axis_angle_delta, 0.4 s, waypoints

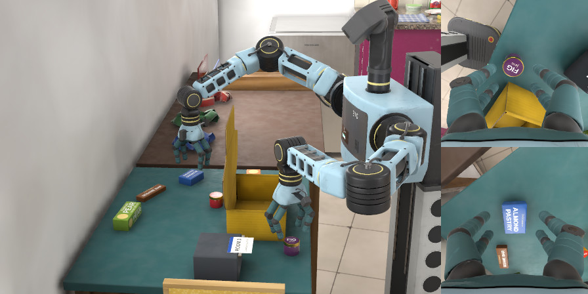R 539 -357 69, 0 0 -100, -71 70 0, 77, tips 19 -47 131, 19 46 131, -19 46 131, -19 -46 131. L 339 158 72, 0 0 -100, 97 25 0, 57, tips 19 36 131, 19 -36 131, -19 -36 131, -19 36 131. Base. Camera 718 1594 889, -13 -92 -37, -99 15 -3

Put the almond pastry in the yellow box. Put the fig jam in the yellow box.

right position: 0.1 0.2 -3.7; rotation: 0.12 -0.13 0.98 1.5; gripper: 7.7; thumb: 0.0 -0.1 0.0; index: 0.0 0.0 0.0; middle: 0.0 0.0 0.0; ring: 0.0 0.0 0.0
left position: -0.5 0.6 -2.7; rotation: 0.72 0.69 0.04 0.1; gripper: 5.7; thumb: 0.0 -0.1 0.0; index: 0.0 0.0 0.0; middle: 0.0 0.0 0.0; ring: 0.0 0.0 0.0
